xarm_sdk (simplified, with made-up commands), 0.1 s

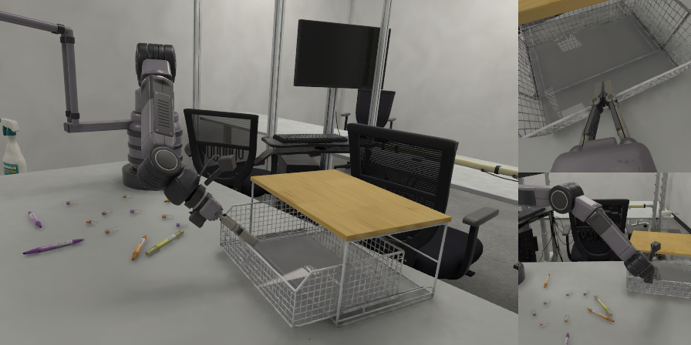R 626 -134 827, 50 62 -61, 85 -48 21, 0. Camera 1119 -559 1128, -72 64 -26, 65 75 6
arm.set_servo_cartesian([625.7, -134.2, 827.4, 160.6, -49.9, 75.5])
arm.set_gripper_position(0)

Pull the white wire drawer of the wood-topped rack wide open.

arm.set_servo_cartesian([614.6, -175.0, 826.4, 160.7, -49.9, 75.4])
arm.set_gripper_position(1)
